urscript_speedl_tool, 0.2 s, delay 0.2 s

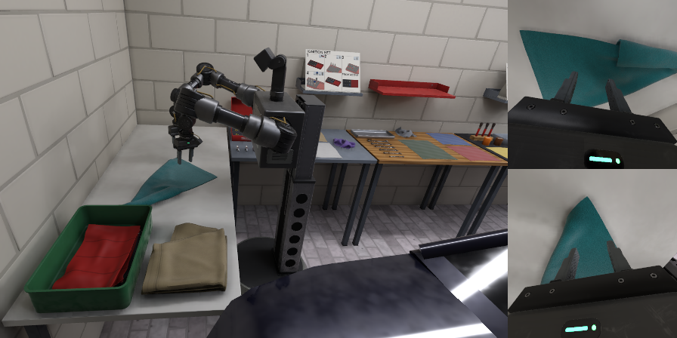R -377 708 1586, 1 100 -1, 84 0 54, 52. L -296 679 1341, -8 100 -1, -73 -6 -68, 52. Base. Camera 1626, 3 46 89, 100 -7 0

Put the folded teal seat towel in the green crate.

speedl(in_tool([0.075, -0.026, 0.043, -0.01, 0.01, -0.39]), a=5) # right
rq_move(135) # right
speedl(in_tool([-0.025, -0.170, 0.074, 0.09, 0.07, -0.15]), a=5) # left
rq_move(134) # left
set_base([0.000, 0.000, 0.00])
